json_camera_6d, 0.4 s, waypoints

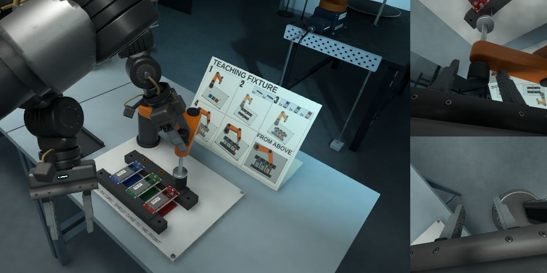R -246 171 616, 8 98 18, -94 13 -32, 50. L -55 3 863, 41 74 53, 8 -61 79, 66. Base. Camera 758, 10 -78 -62
{"right": {"position": [-0.246, 0.171, 0.616], "rotation": [0.336, 0.140, -0.931, -0.938, 0.133, -0.319], "gripper": 0.050}, "left": {"position": [-0.055, 0.003, 0.863], "rotation": [-0.909, 0.282, 0.309, 0.078, -0.611, 0.788], "gripper": 0.066}, "base": [0.000, 0.000, 0.000]}

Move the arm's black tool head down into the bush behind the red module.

{"right": {"position": [-0.246, 0.171, 0.616], "rotation": [0.337, 0.140, -0.931, -0.938, 0.133, -0.319], "gripper": 0.050}, "left": {"position": [-0.078, -0.036, 0.835], "rotation": [-0.909, 0.282, 0.308, 0.078, -0.611, 0.788], "gripper": 0.066}, "base": [0.000, 0.000, 0.000]}
